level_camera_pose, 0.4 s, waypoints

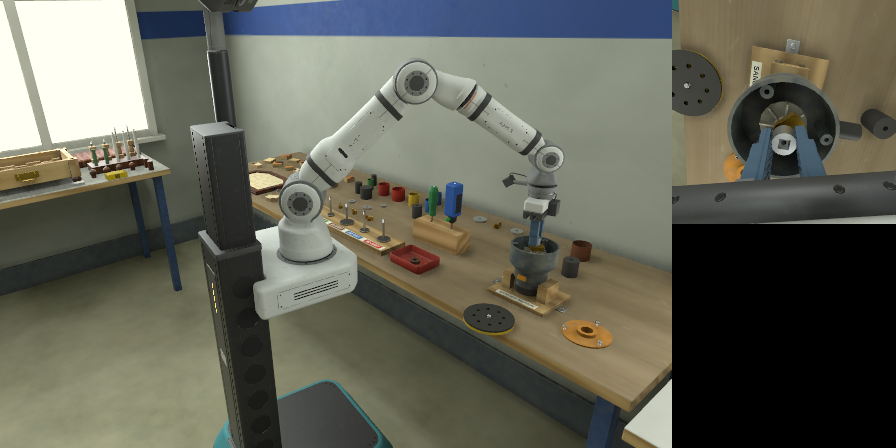R 504 554 1165, 1 100 0, 61 0 79, 23. Base. Camera 1484, -1 39 92, 100 4 0
R626638541501600500561500579023 B500500500

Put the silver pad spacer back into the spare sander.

R626640541500600500561500579035
